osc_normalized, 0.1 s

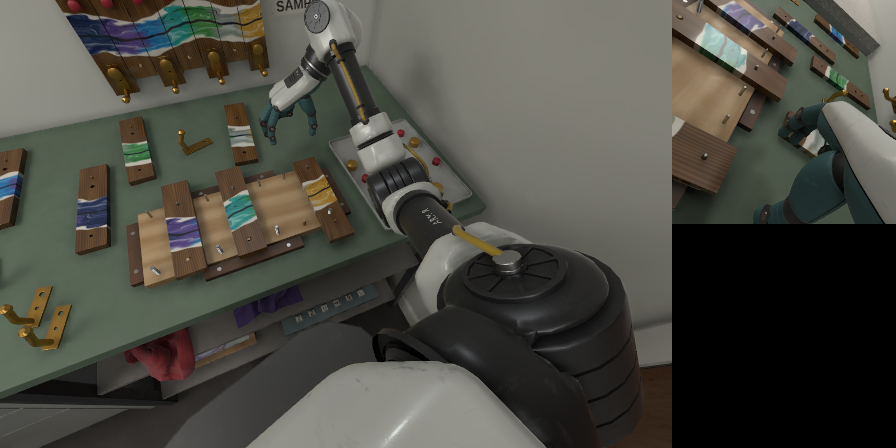R 546 -316 75, -2 4 -100, 32 95 3, 76, tips 15 1 125, 24 92 126, 6 92 125, -10 40 65, -22 39 59. Base. Head -39 54. Camera 86 -50 528, 40 -36 -84, -62 -78 5

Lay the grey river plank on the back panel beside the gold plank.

[0.137, 0.047, -0.015, -0.014, -0.046, -0.011, -0.59, 0.000, 0.000, 0.000, 0.000, 0.000, 0.000, 0.000, 0.000, 0.000, 0.000, 0.000, 0.000, 0.000, 0.000, 0.000, 0.000, 0.000, 0.000, 0.000, 0.000]
